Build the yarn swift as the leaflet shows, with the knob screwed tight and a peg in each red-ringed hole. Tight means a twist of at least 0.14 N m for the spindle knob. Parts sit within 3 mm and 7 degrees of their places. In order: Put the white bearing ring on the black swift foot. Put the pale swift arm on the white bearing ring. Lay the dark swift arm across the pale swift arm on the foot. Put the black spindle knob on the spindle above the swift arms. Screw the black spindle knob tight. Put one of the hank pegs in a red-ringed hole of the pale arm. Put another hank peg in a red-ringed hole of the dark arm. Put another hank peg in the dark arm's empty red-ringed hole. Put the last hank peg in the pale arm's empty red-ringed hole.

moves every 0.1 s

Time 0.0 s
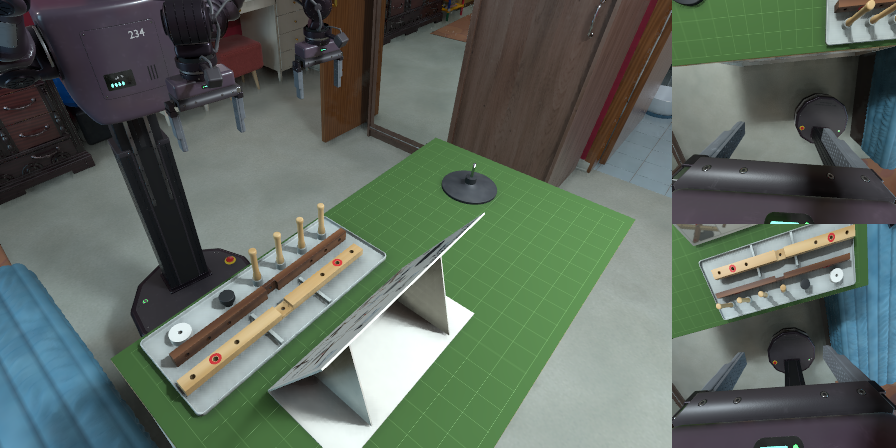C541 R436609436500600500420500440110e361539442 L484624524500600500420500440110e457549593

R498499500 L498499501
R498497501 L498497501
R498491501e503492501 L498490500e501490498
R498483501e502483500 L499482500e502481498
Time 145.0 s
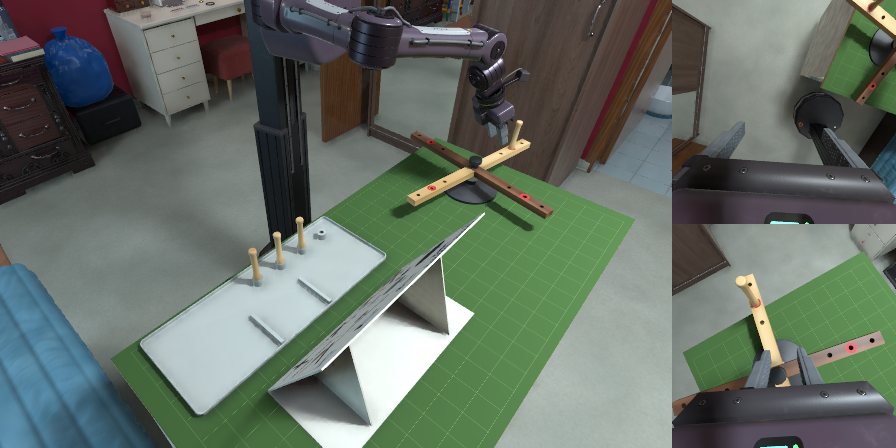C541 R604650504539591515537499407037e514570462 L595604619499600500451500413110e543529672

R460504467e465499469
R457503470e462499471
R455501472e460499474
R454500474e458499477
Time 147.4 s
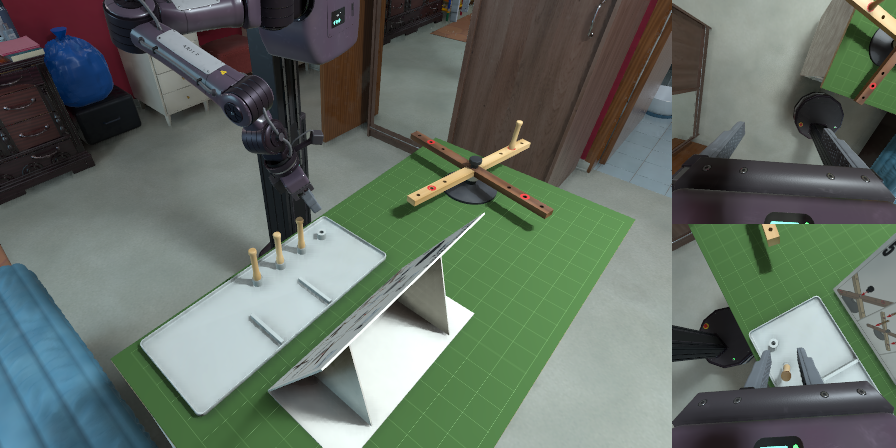C541 R483655443540590517539500408037e398564470 L594604619499600500451500413110e543529671

R474511490
R486511494e500501501
R493509498e502502499
Re501503500
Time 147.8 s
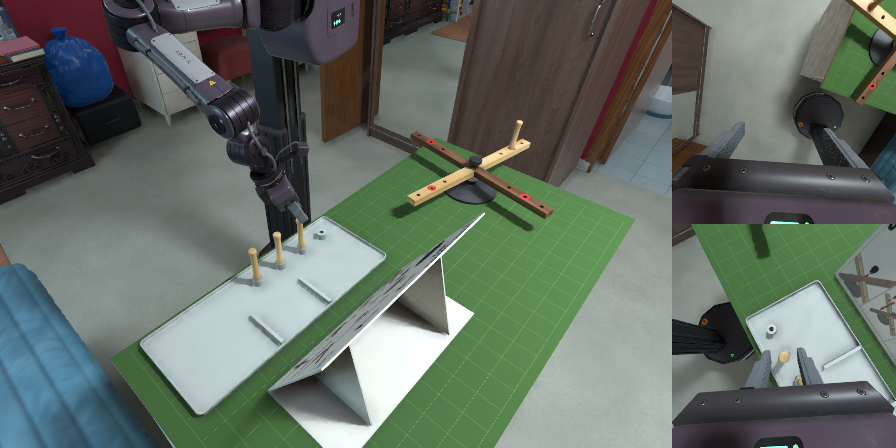C541 R476660440539590517539500408037e397564472 L594604619499600500451500413110e543529671

R499500500499500501500
hold
hold
R500502501
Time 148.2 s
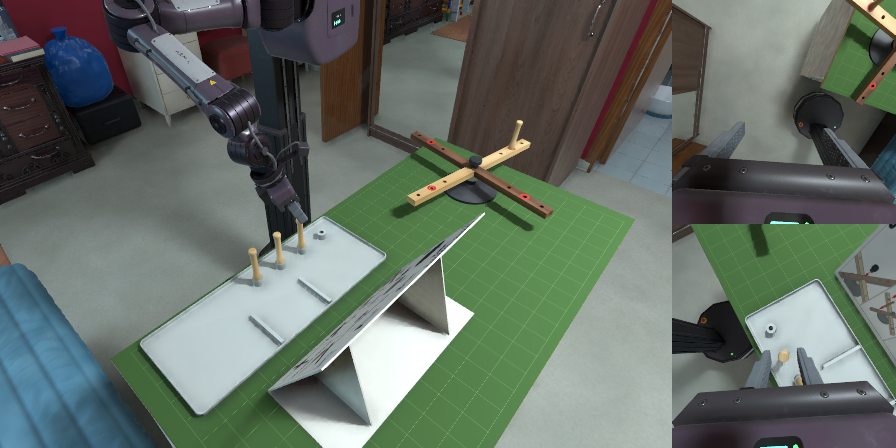C541 R476660440539591516539500408037e397564472 L594604619499600500451500413110e543529671

R500505501
R500508501
R499511501
R499512501
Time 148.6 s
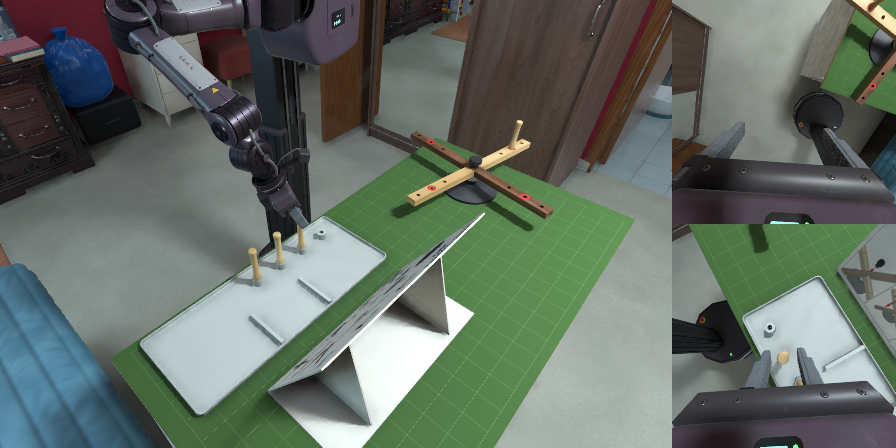C541 R476665440539591516539500408037e398564470 L594604619499600500451500413110e543529671

R499511502
R500509501
R500506501
hold
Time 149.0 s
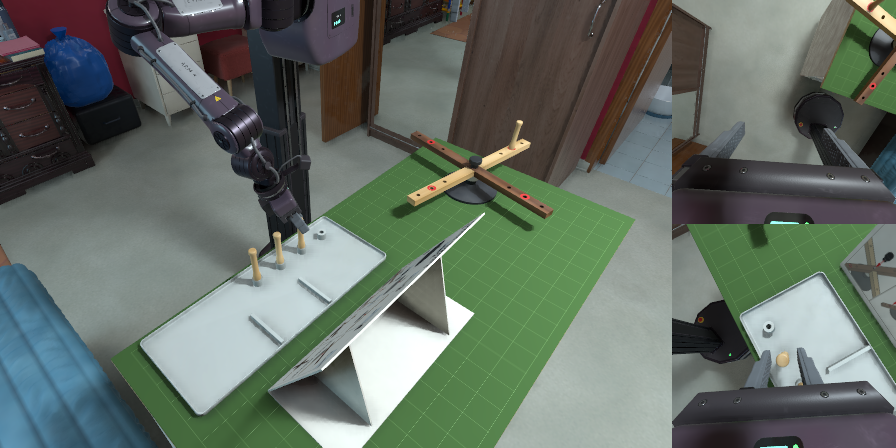C541 R476668440539591516539500408037e400565469 L594604619499600500451500413110e543529671

R499500501
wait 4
R501500502
R501500503
hold
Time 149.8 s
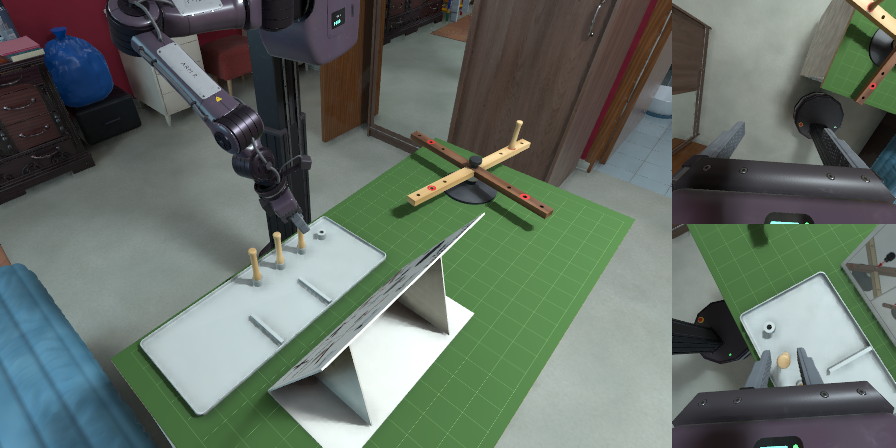C541 R476668440539591516539500408037e400565468 L594604619499600500451500413110e543529671

hold
hold
R500499500500500499464
hold
R499500501500500500500
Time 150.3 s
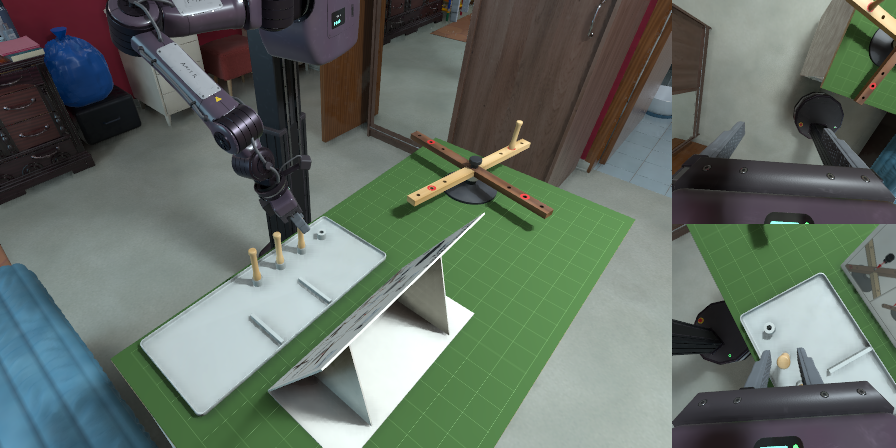C541 R476668440539591516539500408037e400565469 L594604619499600500451500413110e543529671

hold
hold
hold
hold
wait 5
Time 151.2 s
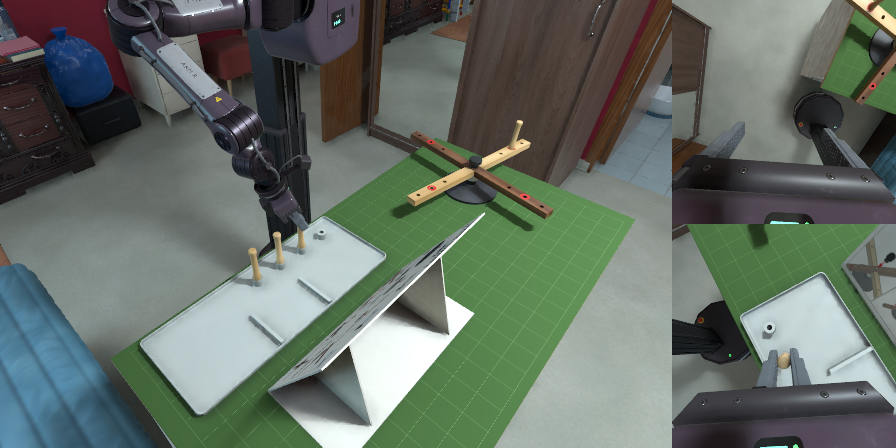C541 R476669440539591516539500408017e400565468 L594604619499600500451500413110e543529671

R500497501
R500493501
R499488501
R499482501
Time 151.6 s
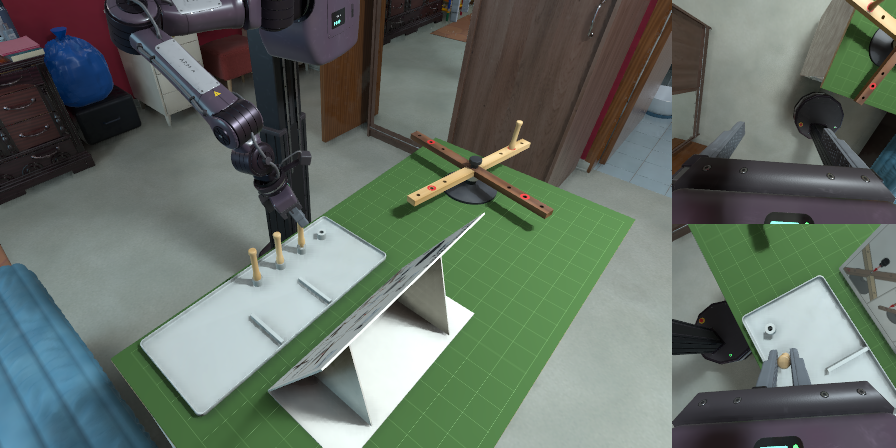C541 R476665440539591516539500408017e399564470 L594604619499600500451500413110e543529671

R499480501
R499483501e497501506
R500488501
hold
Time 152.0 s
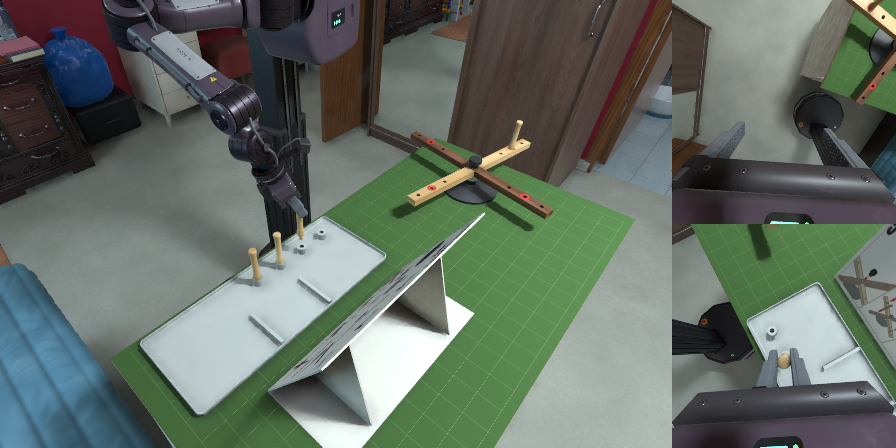C541 R477658440539591516539500408017e397564472 L594604619499600500451500413110e543529671

hold
hold
hold
R508498502
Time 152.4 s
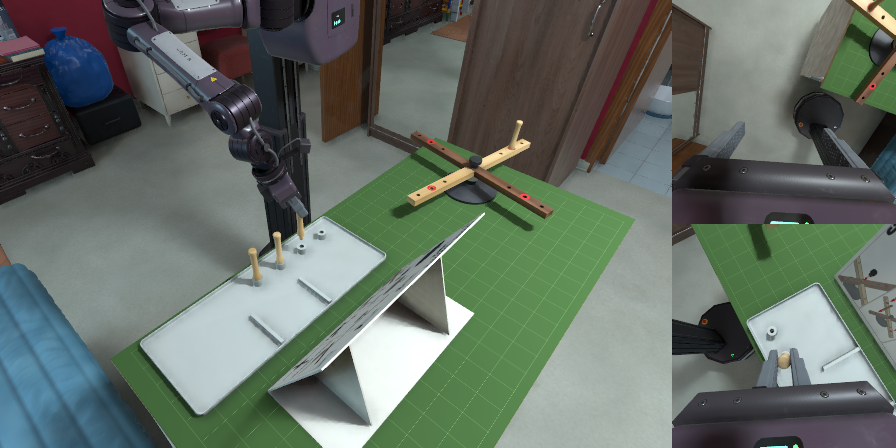C541 R477659440539591516539500408017e397564472 L594604619499600500451500413110e543529671

R518497503
R530497503
R540497504
R547496504
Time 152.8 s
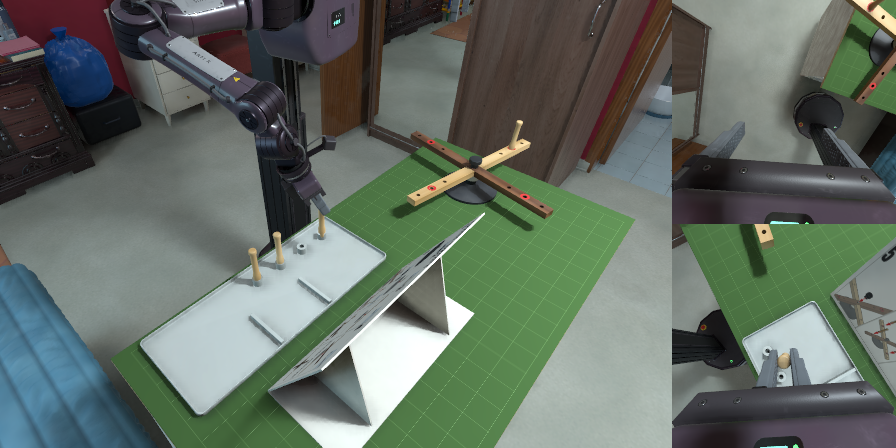C541 R489658442539591517539500408017e403565465 L594604619499600500451500413110e543529671

R550495505
R551494506
R550494505
R550495505500501500500
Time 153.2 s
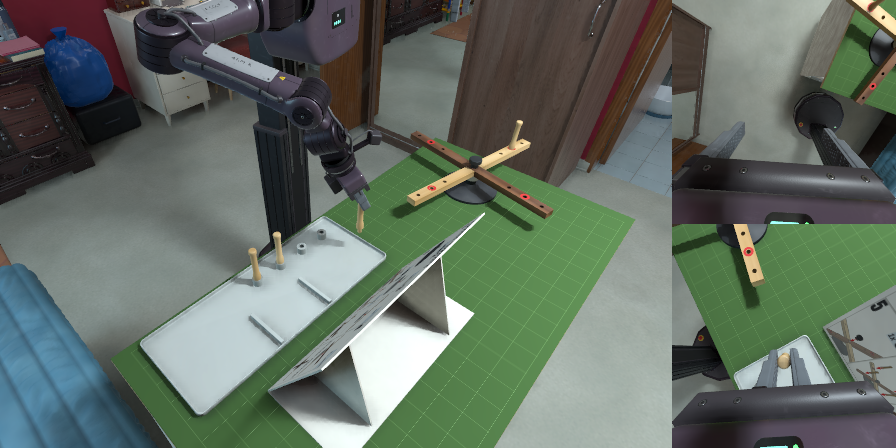C541 R515656444539591517539500408017e418567452 L594604619499600500451500413110e543529671

R550495506
R550495506
R550495507
R550494508500501499500e547499485
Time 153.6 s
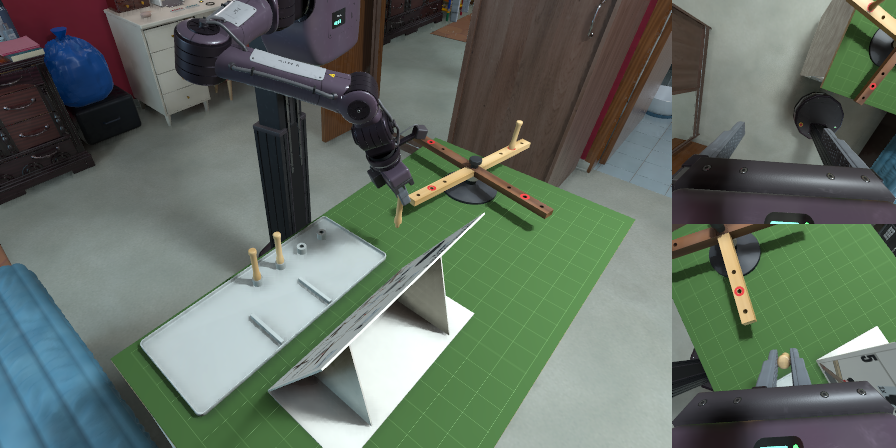C541 R538654446539591517538501408017e437568442 L594604619499600500451500413110e543529671

R549494509e547496489
R549494510
R549494511
R549495511
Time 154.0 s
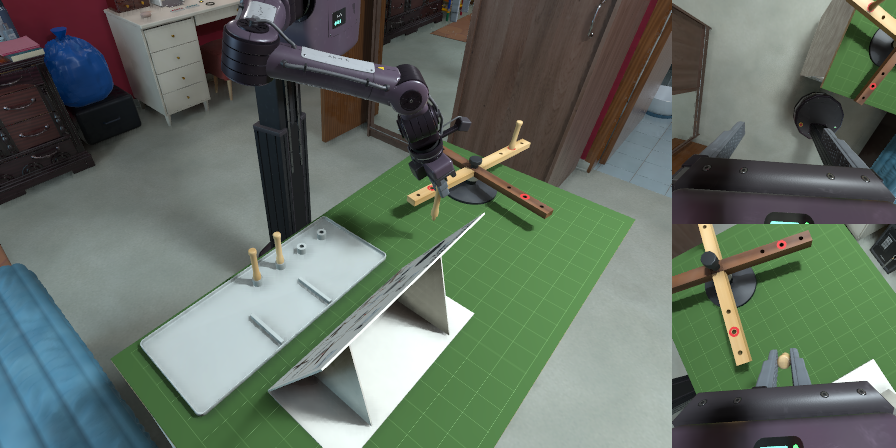C541 R558652450539591516538500407017e458567439 L594604619499600500451500413110e543529672

R550495511
R549494511
R549494511500501500500
R548494511e551497515
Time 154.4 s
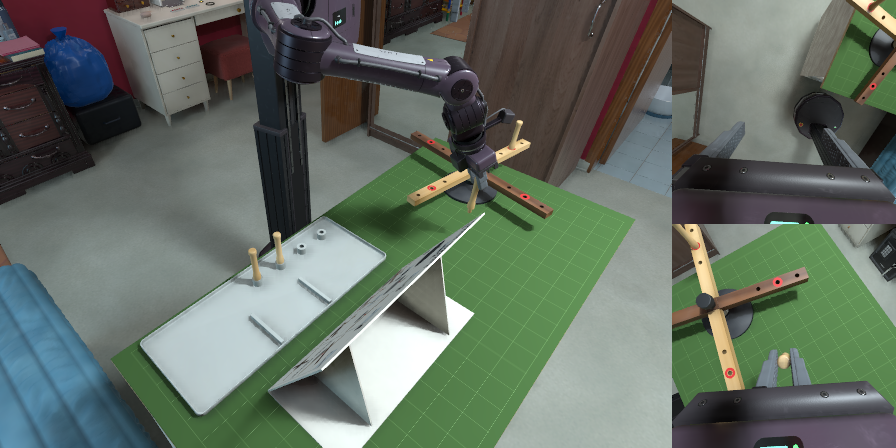C541 R583650456539591517537501407017e480568442 L595604619499600500451500413110e543529672

R547494513
R547492516
R545492520500501499500
R543491523
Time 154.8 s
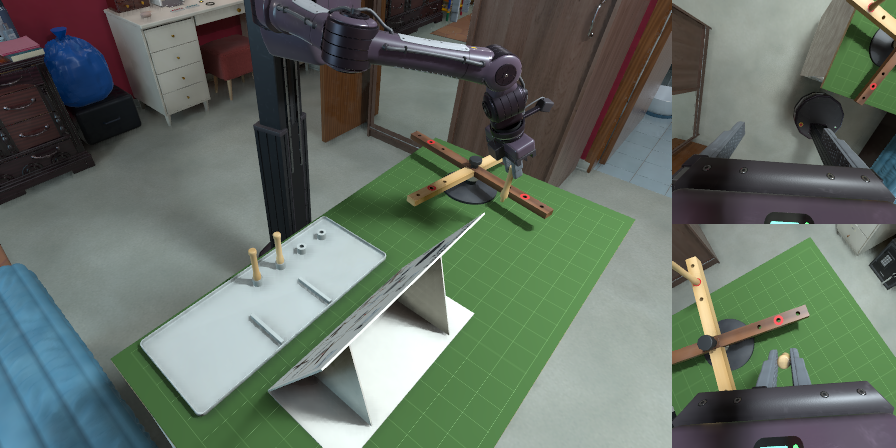C541 R602647462539591516537501407017e501567452 L595604619499600500451500413110e542529672

R540492524499501499500
R535495522
R528499517499501499500
R517504511
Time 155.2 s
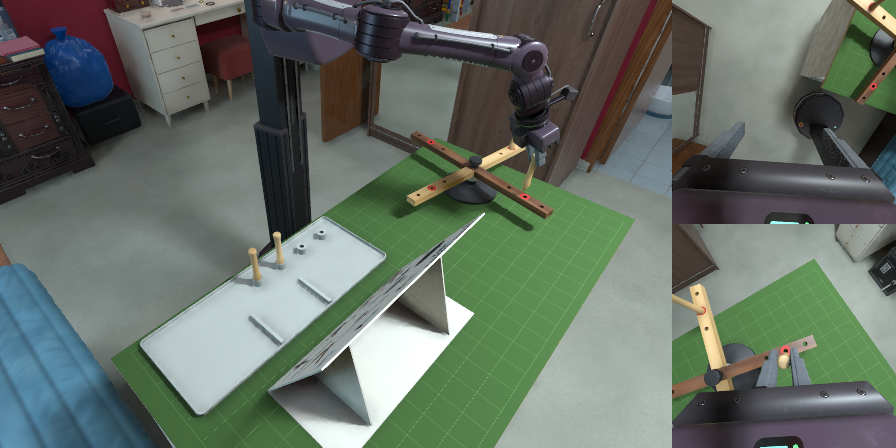C541 R620646473540590515536500407017e516568465 L595604619499600500451500413110e542529672

R508507505
R501507501
R498506500
hold
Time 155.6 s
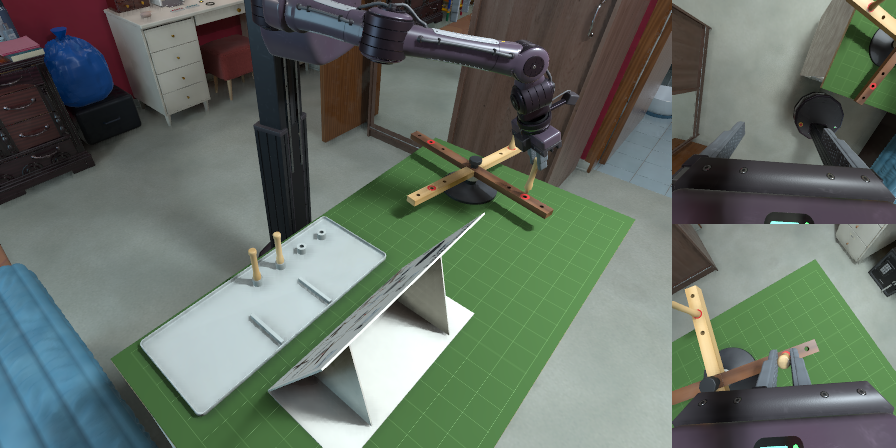C541 R621649473540590515535500406017e519570469 L595604619499600500451500413110e542529672

hold
hold
hold
hold
